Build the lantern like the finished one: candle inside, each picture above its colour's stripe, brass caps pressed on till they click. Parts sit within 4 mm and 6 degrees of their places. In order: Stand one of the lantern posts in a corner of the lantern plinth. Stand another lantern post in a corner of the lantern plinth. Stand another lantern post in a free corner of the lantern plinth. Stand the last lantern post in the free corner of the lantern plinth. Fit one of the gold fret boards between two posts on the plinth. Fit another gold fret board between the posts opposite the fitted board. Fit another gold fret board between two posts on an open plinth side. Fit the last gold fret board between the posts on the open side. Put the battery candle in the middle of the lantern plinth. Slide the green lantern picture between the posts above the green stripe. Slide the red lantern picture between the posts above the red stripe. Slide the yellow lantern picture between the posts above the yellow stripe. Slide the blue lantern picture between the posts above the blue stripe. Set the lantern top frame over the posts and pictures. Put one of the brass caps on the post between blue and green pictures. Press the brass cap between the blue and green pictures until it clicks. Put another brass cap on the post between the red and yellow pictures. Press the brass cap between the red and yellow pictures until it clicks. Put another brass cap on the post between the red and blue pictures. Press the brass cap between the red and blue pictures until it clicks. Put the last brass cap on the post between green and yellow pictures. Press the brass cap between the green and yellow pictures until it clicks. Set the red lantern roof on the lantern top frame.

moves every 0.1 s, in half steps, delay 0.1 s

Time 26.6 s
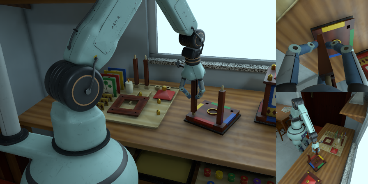C527 R552633497507600506600492505019t500480646i514508646m486508646e502507454

R500518500
R500520500
R500516500
R500508500
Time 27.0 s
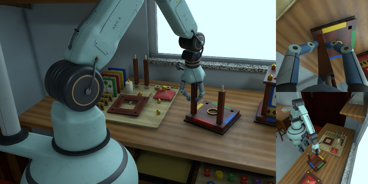C527 R552637497507600506600492505019t500480646i514508646m486508646e503508455

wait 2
Rt500504498i496497498m505497498
Rt500499500i499500500m501500500
Rt500498500i502501500m498501500
Rt500496500i504502500m496502500
Rt500495500i506503500m493504500
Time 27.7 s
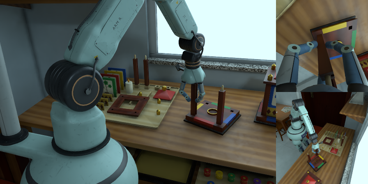C527 R552637497507600506600492505023t500478646i516510646m484509646e503509455

Ri506503500
Rt500498500
hold
R500488500
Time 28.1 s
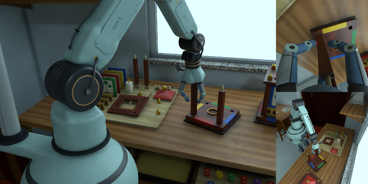C527 R552637497507600506600492505034t500474646i521512646m478513646e503509455

R500464500
R500434500
R500410498
R497396505
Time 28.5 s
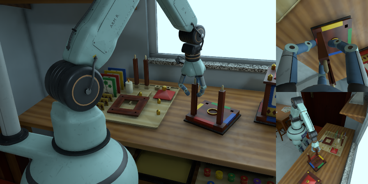C527 R552627497507600507600492505035t500474646i522513646m478513646e500505453

R491394518500498502500
R476416544502496502500
R459454579502492502500
R449486603503488504500
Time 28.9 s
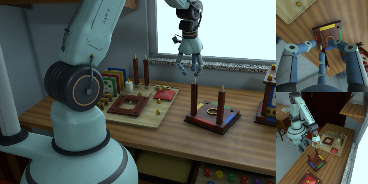C527 R548607503507599508599492507035t500474646i522513646m478513646e492496447

R444502610503486504500
R444504610505488503500
R443504606505488503500
R441506606505488503500
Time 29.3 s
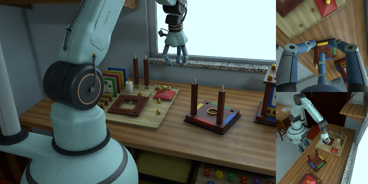C527 R536606527504599510598494516035t500474646i522513646m478513646e489501457

R443506606504488501500
R444506608506488501500
R443504606507488503500
R441504604505488503500
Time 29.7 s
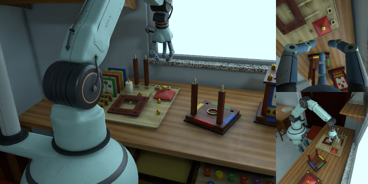C527 R521608553501599513596495526035t500474646i522513646m478513646e485512472

R443504604505488503500
R444506600505488503500
R449508593505488503500
R459512575504490501500
